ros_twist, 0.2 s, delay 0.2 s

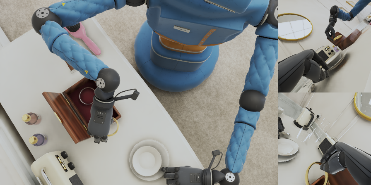R 633 -258 126, 30 -3 -95, 95 -9 30, 0, tips 16 38 124, 24 56 125, 6 53 125, -14 43 57. L 728 -21 23, 17 -68 -71, -7 71 -70, 0, tips 16 -39 123, 24 -54 125, 6 -44 68, -13 -41 61. Camera 610 -140 1078, -14 -3 -99, -18 98 0

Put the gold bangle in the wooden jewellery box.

right_twist: {linear: {x: -0.072, y: -0.079, z: -0.015}, angular: {x: 0.02, y: -0.02, z: -0.21}}
right_gripper: {position: 0.000}
right_thumb: {thumb_x: 0.000, thumb_y: 0.000, thumb_z: 0.000}
right_index: {index_x: 0.000, index_y: 0.000, index_z: 0.000}
right_middle: {middle_x: 0.000, middle_y: 0.000, middle_z: 0.000}
right_ring: {ring_x: 0.000, ring_y: 0.000, ring_z: 0.000}
left_twist: {linear: {x: -0.001, y: -0.002, z: 0.001}, angular: {x: 0.00, y: 0.00, z: 0.00}}
left_gripper: {position: 0.000}
left_thumb: {thumb_x: 0.000, thumb_y: 0.000, thumb_z: 0.000}
left_index: {index_x: 0.000, index_y: 0.000, index_z: 0.000}
left_middle: {middle_x: 0.000, middle_y: 0.000, middle_z: 0.000}
left_ring: {ring_x: 0.000, ring_y: 0.000, ring_z: 0.000}
